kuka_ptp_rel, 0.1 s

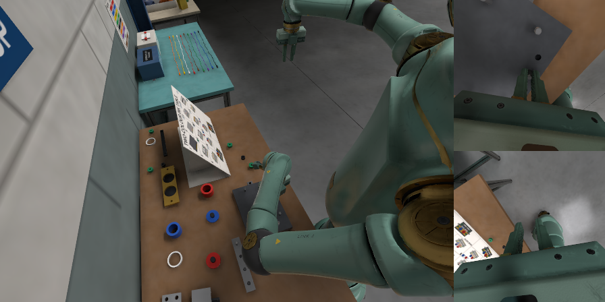R joints 90 72 -83 80 128 -117 106, 442 -523 321, 0 0 -100, -87 -50 0, 23. L joints 50 15 -91 96 79 -101 82, 313 16 36, 0 0 -100, -54 -84 0, 9. Torso joints 485. Base. Camera 227 429 806, 35 -55 -76, -89 -44 -10

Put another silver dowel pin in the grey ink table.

L: PTP_REL {A1 -0.25, A2 0.01, A3 -0.06, A4 -0.26, A5 -0.39, A6 0.35, A7 -0.29}
L: GRIP(0.0)
